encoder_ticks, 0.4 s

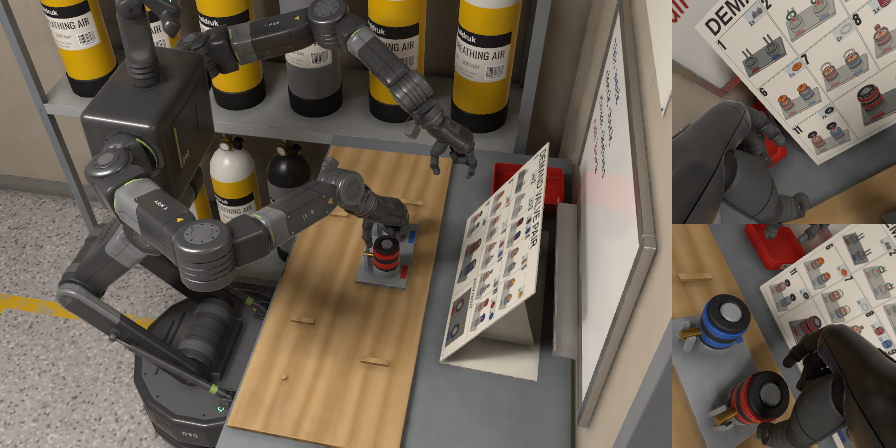R joints 102 39 -102 99 78 -50 31, 543 -96 950, 0 -1 -100, 82 58 -1, 43, tips 15 7 125, 15 86 125, 6 43 74, -10 40 66, -22 39 60. L joints 106 20 -106 69 76 -60 56, 660 98 985, -2 0 -100, -100 0 2, 36, tips 15 -12 124, 15 -82 125, 6 -44 74, -10 -40 66, -21 -39 59. Torso joints 268. Base. Camera 734 -1142 2049, -20 68 -70, 97 23 -5
3213,2490,886,3171,2930,1483,2402,43,15,7,125,15,86,125,6,43,74,-10,40,66,-22,39,60,3257,2279,841,2838,2910,1360,2686,36,15,-12,124,15,-82,125,6,-44,74,-10,-40,66,-21,-39,59,268,0,0,2048

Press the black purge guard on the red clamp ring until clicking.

3215,2490,888,3172,2934,1479,2400,41,15,7,125,15,82,125,6,44,74,-10,40,66,-21,39,60,3257,2279,841,2837,2910,1360,2686,36,15,-11,124,15,-82,125,6,-44,74,-10,-40,65,-21,-39,59,268,0,0,2048
